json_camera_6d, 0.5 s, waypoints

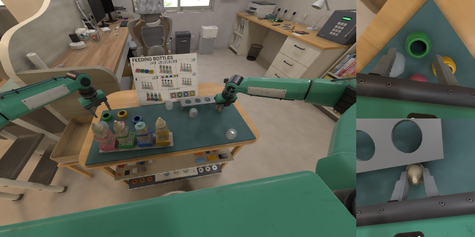R 267 -72 765, -4 45 89, 99 -13 11, 26. L -437 -38 686, 1 64 77, 70 -55 46, 70. Base. Camera 1283, 0 -64 -76
{"right": {"position": [0.267, -0.072, 0.765], "rotation": [-0.159, -0.884, 0.439, 0.986, -0.125, 0.106], "gripper": 0.026}, "left": {"position": [-0.437, -0.038, 0.686], "rotation": [-0.716, -0.532, 0.452, 0.698, -0.551, 0.457], "gripper": 0.070}, "base": [0.000, 0.000, 0.000]}

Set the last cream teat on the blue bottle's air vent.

{"right": {"position": [0.265, -0.099, 0.727], "rotation": [-0.160, -0.884, 0.439, 0.986, -0.125, 0.106], "gripper": 0.024}, "left": {"position": [-0.437, -0.038, 0.686], "rotation": [-0.716, -0.532, 0.452, 0.698, -0.551, 0.457], "gripper": 0.070}, "base": [0.000, 0.000, 0.000]}
